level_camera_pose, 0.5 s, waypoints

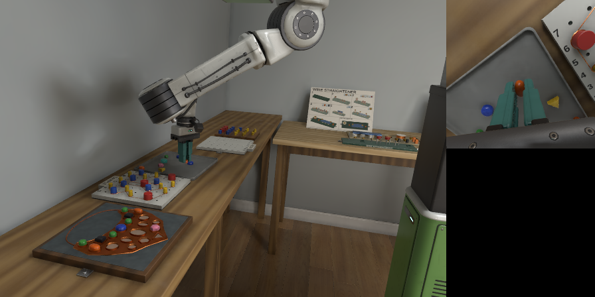R -120 372 1177, 0 100 0, -69 0 -73, 14. Base. Camera 431, 1 27 96, 100 -5 0
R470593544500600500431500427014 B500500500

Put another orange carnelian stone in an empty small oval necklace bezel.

R463588498500600500446500416000
